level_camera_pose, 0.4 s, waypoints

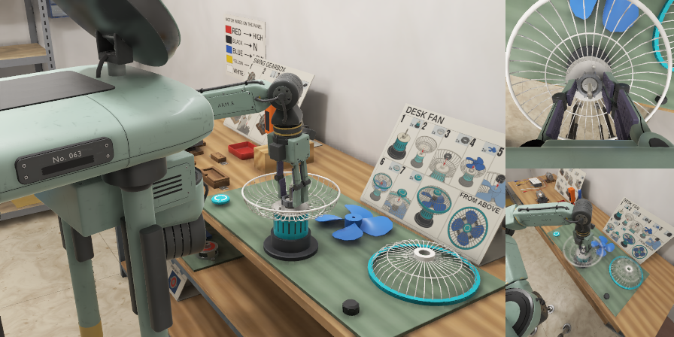R 77 553 1220, 5 100 3, 70 -2 -71, 44. Base. Camera 704, -1 37 93, 100 2 0
R519638555505600503570498429044 B500500500

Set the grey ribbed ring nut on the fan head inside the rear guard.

R519639555505600498509498400033
